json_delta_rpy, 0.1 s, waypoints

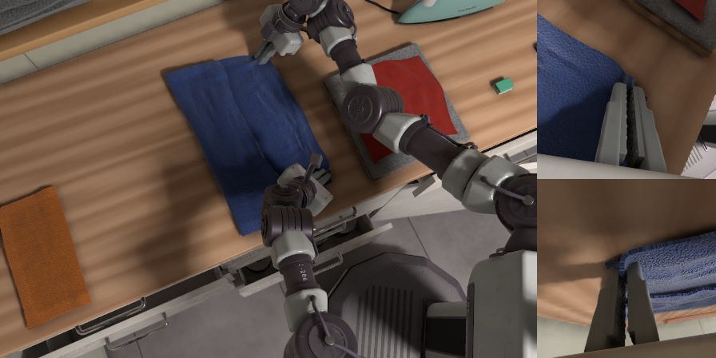R 581 -590 4, 45 31 -84, -58 82 0, 6. L 386 -321 7, -42 -56 -71, -80 60 -1, 4. Camera 479 5 1097, 3 -26 -96, -99 -13 0

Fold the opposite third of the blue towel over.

{"right": {"position": {"x": 19.3, "y": 12.6, "z": 40.6}, "rotation": {"roll": -6.7, "pitch": 3.3, "yaw": 1.2}, "grip": 0.07}, "left": {"position": {"x": 16.3, "y": 8.0, "z": 39.5}, "rotation": {"roll": 0.3, "pitch": 0.0, "yaw": 0.4}, "grip": 0.00}}
